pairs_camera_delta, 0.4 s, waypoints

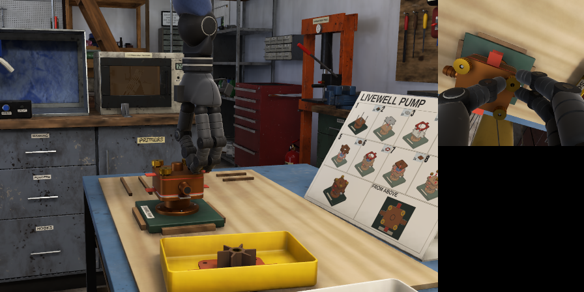R -44 31 1023, -1 99 16, 56 14 -81, 13, tips 0 -19 176, 15 16 177, -15 17 177. Base. Camera 331, 1 -99 -16

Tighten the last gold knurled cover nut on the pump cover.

position x=+2 y=+0 z=+0 rotation rx=-0.5 ry=+43.5 rz=+6.9 grip=-13 thumb thumb_x=+0 thumb_y=+6 thumb_z=-2 index index_x=+0 index_y=-2 index_z=-1 middle middle_x=+0 middle_y=-4 middle_z=-1 | base forward=+0 left=+0 turn_left=+0.0
